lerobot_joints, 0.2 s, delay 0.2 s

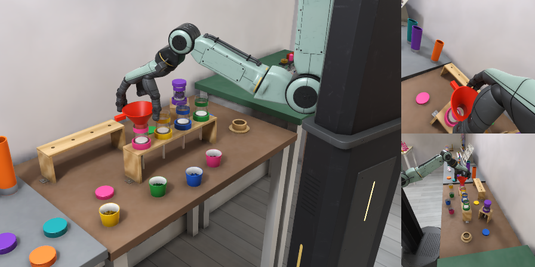R joints -37 -9 122 -2 -73 9, 417 279 225, 1 8 -100, 87 50 4, 95, tips 20 0 149, 31 116 150, 8 111 150, -13 51 68. Torso joints 825. Camera -603 738 733, 74 -49 -47, -54 -84 2
{"j1.pos": -37.4, "j2.pos": -9.3, "j3.pos": 121.7, "j4.pos": -1.9, "j5.pos": -72.8, "j6.pos": 8.6, "grip.pos": 82, "thumb_x.pos": 19.8, "thumb_y.pos": -0.1, "thumb_z.pos": 148.5, "index_x.pos": 31.4, "index_y.pos": 116.3, "index_z.pos": 149.6, "middle_x.pos": 8.3, "middle_y.pos": 111.1, "middle_z.pos": 149.9, "ring_x.pos": -13.3, "ring_y.pos": 51.4, "ring_z.pos": 68.2, "t1.pos": 825.1}

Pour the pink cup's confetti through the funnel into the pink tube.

{"j1.pos": -30.8, "j2.pos": -10.4, "j3.pos": 129.5, "j4.pos": 5.7, "j5.pos": -80.0, "j6.pos": -1.7, "grip.pos": 98, "thumb_x.pos": 19.8, "thumb_y.pos": -10.1, "thumb_z.pos": 148.5, "index_x.pos": 30.7, "index_y.pos": 123.2, "index_z.pos": 149.8, "middle_x.pos": 8.2, "middle_y.pos": 122.1, "middle_z.pos": 149.9, "ring_x.pos": -13.3, "ring_y.pos": 49.4, "ring_z.pos": 77.6, "t1.pos": 825.0}
